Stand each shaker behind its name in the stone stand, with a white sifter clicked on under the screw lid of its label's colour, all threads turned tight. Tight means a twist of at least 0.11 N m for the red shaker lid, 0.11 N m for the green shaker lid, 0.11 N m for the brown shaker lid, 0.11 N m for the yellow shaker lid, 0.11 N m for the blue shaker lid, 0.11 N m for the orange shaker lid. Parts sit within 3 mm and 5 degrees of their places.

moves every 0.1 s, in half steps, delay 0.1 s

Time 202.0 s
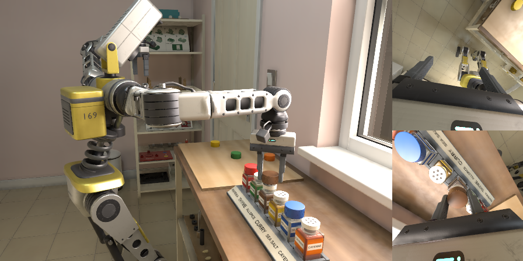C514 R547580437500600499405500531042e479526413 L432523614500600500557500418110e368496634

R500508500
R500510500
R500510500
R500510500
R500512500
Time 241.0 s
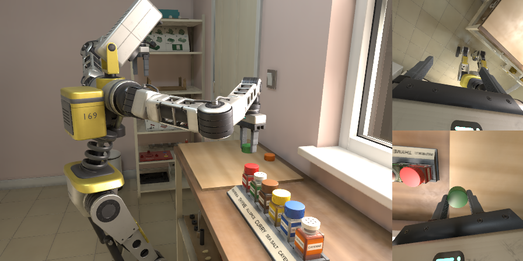C514 R543578494500600500448500586042e508537432 L432523614500600500557500418110e368496634

R503484426500462500500
R503484426500464500500
R503484426500464500500
R503484426498464499500
R503488426498464499500
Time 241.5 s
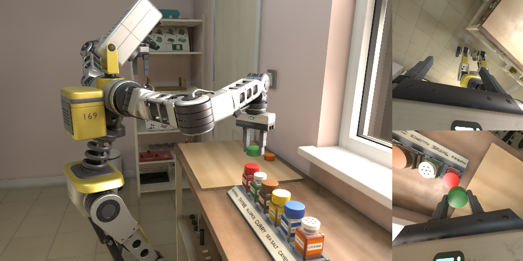C514 R543574473500600500422500562042e495531421 L432523614500600500557500418110e368496634

R503492428500464500500
R502508432499464502500e462490480
R501526442500468500500e467498484
R502536465500482500500e476496489
R502536488498494499500
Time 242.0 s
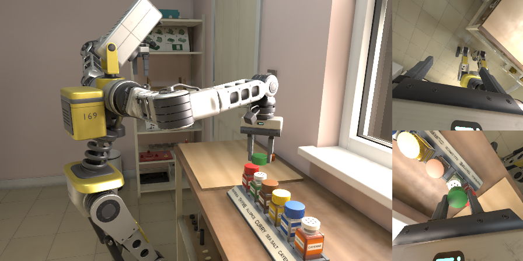C514 R544575454500600500406500533042e484528415 L432523614500600500557500418110e368496634

R501524498
hold
hold
hold
R499502502
R500504500
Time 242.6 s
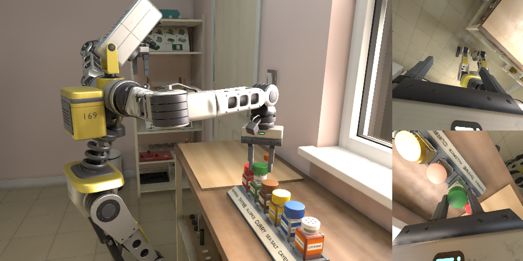C514 R544580452500600499405501531042e483527414 L432523614500600500557500418110e368496634

R500508500
R502510501
R502510501
R500510500
R500510500
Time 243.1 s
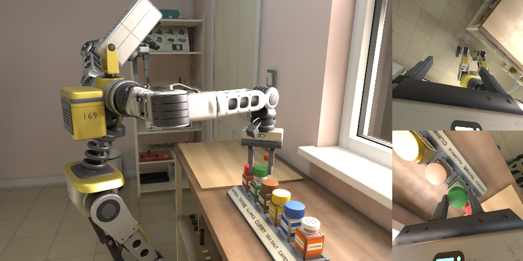C514 R544582453500600499405500531042e483527414 L432523614500600500557500418110e368496634

R500510500
R500510500
R500512500
R500512500
R500510500
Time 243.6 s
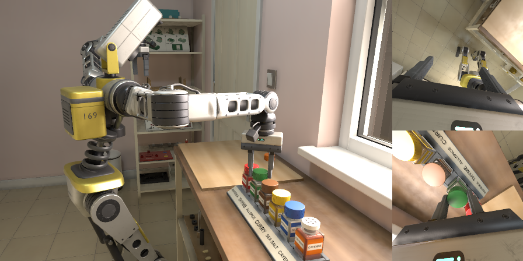C514 R544585453500600499405500531042e483527414 L432523614500600500557500418110e368496634

R500512500
R500516500
R500502500
hold
hold
